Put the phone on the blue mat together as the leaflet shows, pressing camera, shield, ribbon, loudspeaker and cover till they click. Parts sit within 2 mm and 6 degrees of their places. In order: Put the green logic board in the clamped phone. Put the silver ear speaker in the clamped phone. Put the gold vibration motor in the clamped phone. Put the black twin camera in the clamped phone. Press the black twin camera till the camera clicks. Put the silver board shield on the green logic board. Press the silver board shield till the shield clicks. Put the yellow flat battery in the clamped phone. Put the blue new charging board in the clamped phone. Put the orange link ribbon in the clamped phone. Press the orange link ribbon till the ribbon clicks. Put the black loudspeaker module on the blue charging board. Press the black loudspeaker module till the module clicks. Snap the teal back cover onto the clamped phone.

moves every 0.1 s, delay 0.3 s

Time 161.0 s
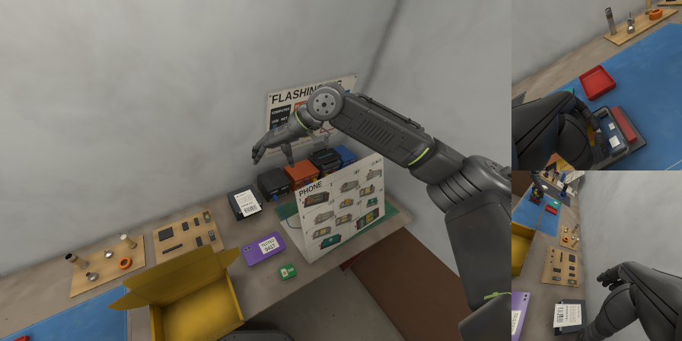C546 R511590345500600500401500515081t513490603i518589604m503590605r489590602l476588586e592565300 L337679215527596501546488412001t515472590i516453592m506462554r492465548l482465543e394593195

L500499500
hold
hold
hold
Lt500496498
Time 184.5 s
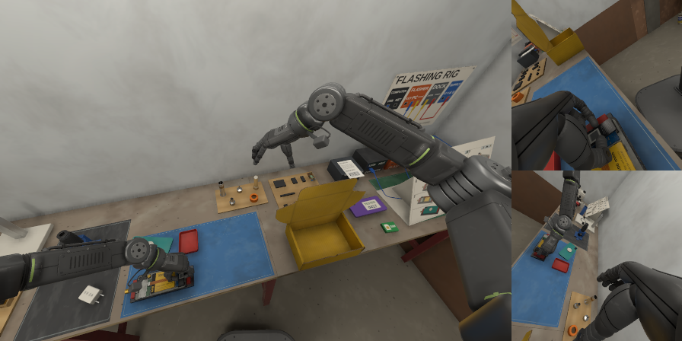C546 R511590344500600500401500515081t513490603i518589604m503590605r489590602l476588586e592564300 L438679296498598480404493472009t515476591i515447592m505462554r491465548l482466544e382580264

Li500499500m500500505r500501505l500501504
Lm500500504r500500504l500500503
Ll500500502
L500498500
L500496500
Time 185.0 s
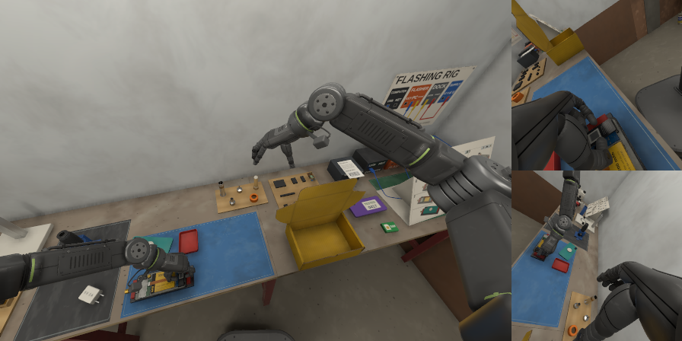C546 R511590344500600500401500515081t513490603i518589604m503590605r489590602l476588586e592564300 L438679296498598480404493472012t515478591i514443592m505463559r492466552l482467547e382580264

L500494500
L501493499r500500501
Ll500500501
Lm500500501
hold
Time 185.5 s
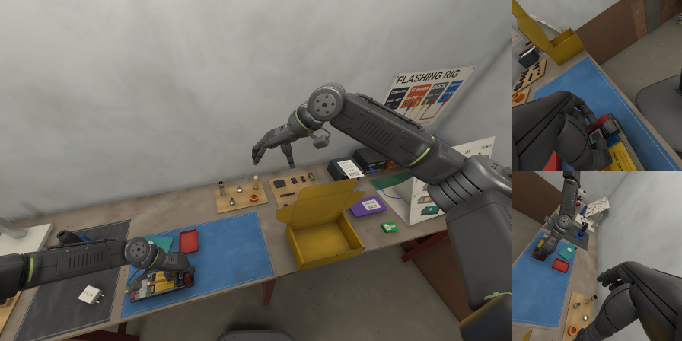C546 R511590344500600500401500515081t513490603i518589604m503590605r489590602l476588586e592564300 L437678296498598480404493472012t514478591i515444592m505463561r491466554l482467549e381579263

hold
L501499499502500500500t500495500i500505500
L501499497507500500500
L500499496512500499500i500506500
L500500495516500499500i501506500
L500500495515500498500t500499500i501506500
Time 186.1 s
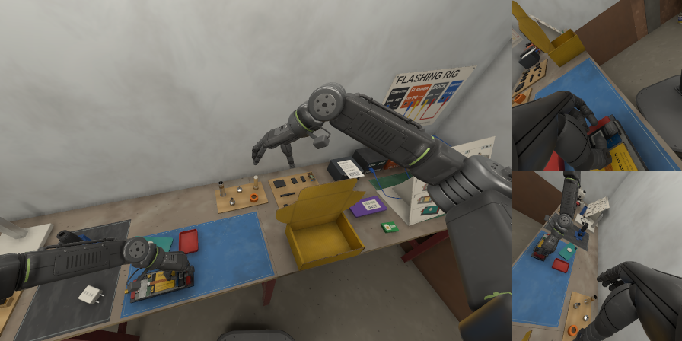C546 R511590344500600500401500515081t513490603i518589604m503590605r489590602l476588586e592564300 L438677296498598481404493472008t514475591i515446592m505463562r491466555l482467550e381579263

L501501497t500499500i501506500
L500503498t500498500i500506499
L501504499t500496500i500504499
L501504500t500496500
L501503500t500495500
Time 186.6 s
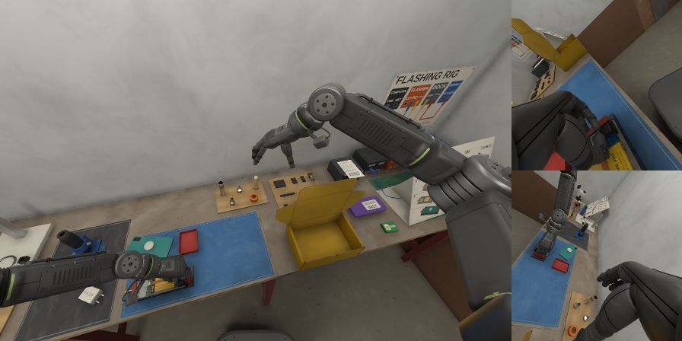C546 R511590344500600500401500515081t513490603i518589604m503590605r489590602l476588586e592565300 L438677296500600499404500471000t514472591i516455592m505463562r491466555l482467550e379578258

L500503499t500496500
L500504498t500496500
L501505499t500496500
L501507499t502493496i502507496m500500499l501500499
L500500500t503484489i503515489m500500497r500500498l501500498
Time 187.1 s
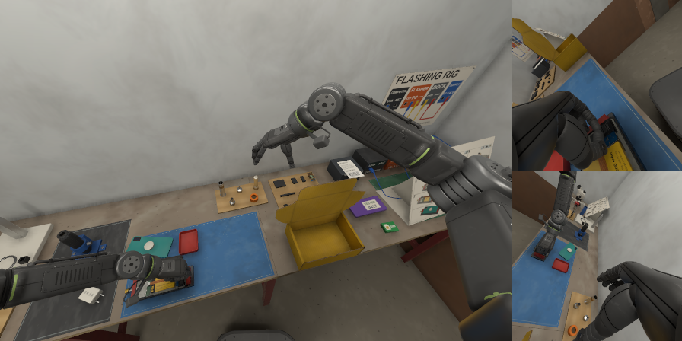C546 R511590344500600500401500515081t513490603i518589604m503590605r489590602l476588586e592565300 L437678296500600500404500472000t514467590i516457591m505463562r491466555l482467550e379579258

L500499499t505478482i505521482
Lm500500497r500500498l501500498
Lt505477482i505521481m500500497r500500498l501500498
Lr500500498
Lt505476481m500500497r500500498l500500498
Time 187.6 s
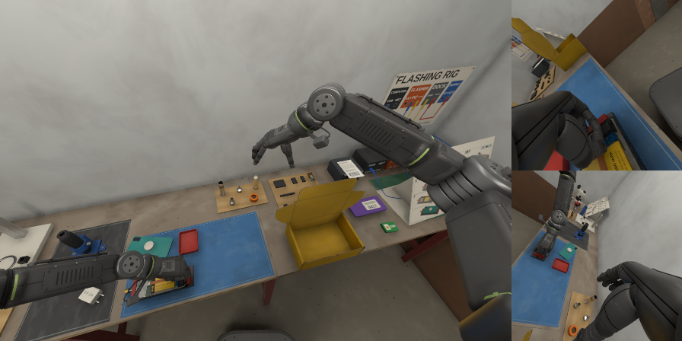C546 R511590344500600500401500515081t513490603i518589604m503590605r489590602l476588586e592565300 L438678296500600499404500472000t514466590i516459591m505463560r492466553l482467548e379579258

Lt504479484i504518484r500500498l500500498
L501497499t504482487i504516487m500500498r500500498
L501493499t503487491i503511491m500500498r500500498l500500498
L501488499t502490493i502508493m500500498r500499498
L501485499t501494496i501505496m500500498r500499498l500499498
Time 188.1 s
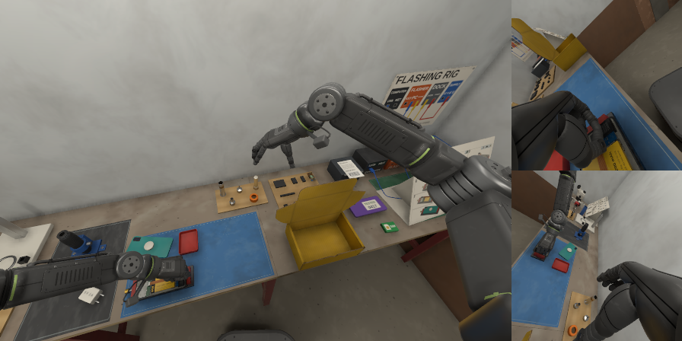C546 R511590344500600500401500515081t513490603i518589604m503590605r489590602l476588586e592564300 L437678296500600499404500472000t514465590i516459591m505463555r492466550l482467545e379579258

L501486499t501498498i501501498m500500498r500499498l500499498
Lt500500499i500499500m500499498l500499499
Lm500500501r500499500l500499501
Lm500500503r500499502l500499502
Lm500501504r500500502l500500502
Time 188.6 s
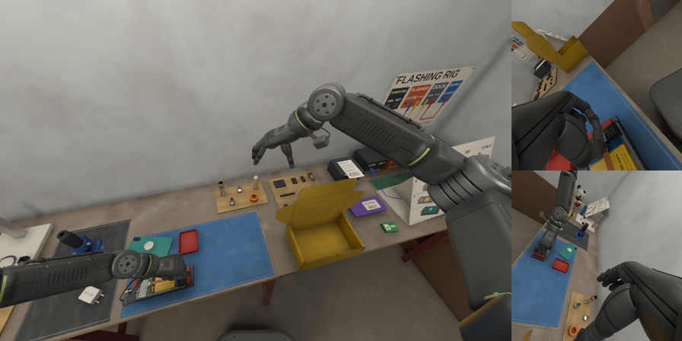C546 R511590344500600500401500515081t513490603i518589604m503590605r489590602l476588586e592564300 L438674296500600499404500472000t514466590i517458591m505463552r492465547l482466542e378576257

Lr500501502l500500502
L501498499i500501499m500500502
L501495499r500500501
L500491499
L500484499i500502500
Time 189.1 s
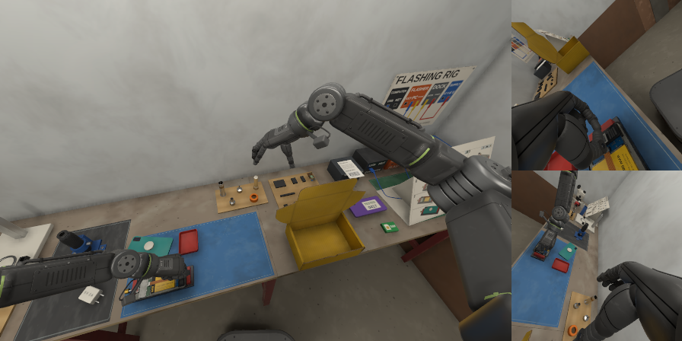C546 R511590344500600500401500515081t513490603i518589604m503590605r489590602l476588586e592564300 L438673296500600499404500472000t514466590i516457591m505463556r492465550l482466545e377576257

L501479499l501501501
L501483499t501498499
hold
L501497499
hold
